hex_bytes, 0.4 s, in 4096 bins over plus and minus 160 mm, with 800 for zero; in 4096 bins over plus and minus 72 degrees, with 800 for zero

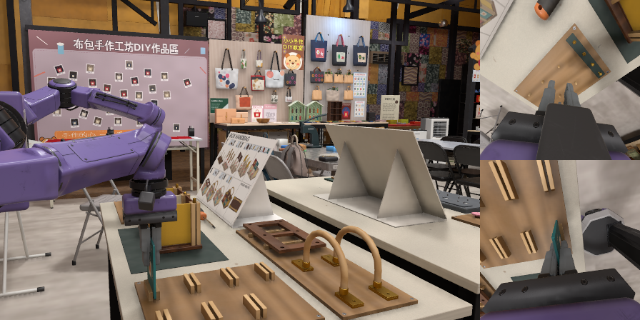R -169 289 732, 0 100 0, -93 0 -36, 7. L -298 245 1352, 1 100 0, -55 0 -83, 22. Base. Camera 363, 0 14 99, 100 0 0

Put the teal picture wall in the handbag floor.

52179256C800800800FF0800800800800800800C4D800800800
